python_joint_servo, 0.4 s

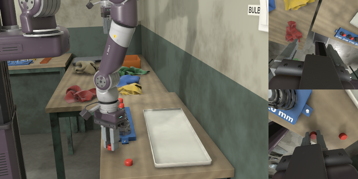R joints 42 68 22 112 0 -23 -78, 236 -348 24, 0 0 -100, 58 -82 0, 23. L joints 11 0 35 110 0 35 -11, 361 248 332, 0 1 -100, 0 -100 -1, 94. Torso joints 917. Base. Camera 82 -1241 473, 25 93 -28, 96 -27 -4
right.servo_j([0.736, 1.195, 0.388, 1.949, 0.001, -0.394, -1.354])
right.gripper.move(0.023)
left.servo_j([0.196, 0.009, 0.609, 1.916, -0.006, 0.602, -0.191])
left.gripper.move(0.094)
torso.move(0.917)
base.move(0.000, 0.000, 0.000)

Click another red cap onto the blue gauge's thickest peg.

right.servo_j([0.562, 1.002, 0.388, 2.108, 0.001, -0.359, -1.181])
right.gripper.move(0.011)
